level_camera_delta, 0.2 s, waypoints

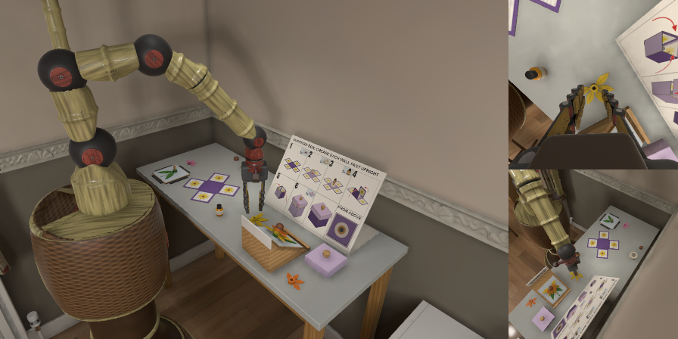R 3 746 1081, -1 100 0, 99 1 11, 37. Base. Camera 813, 0 48 88, 100 -1 0

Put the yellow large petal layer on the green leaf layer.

R501504500
